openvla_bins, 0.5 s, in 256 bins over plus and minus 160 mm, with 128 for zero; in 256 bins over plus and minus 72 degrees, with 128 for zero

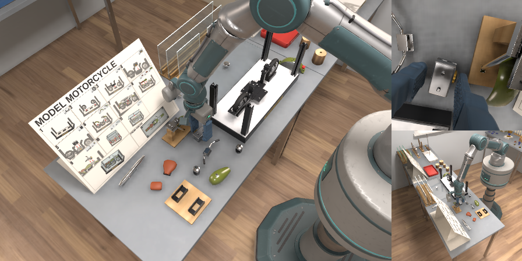R 0 -8 1110, 3 55 83, -72 -57 40, 45. Base. Camera 1706, -2 -55 -83

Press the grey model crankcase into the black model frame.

129 132 132 128 128 128 68 128 128 128
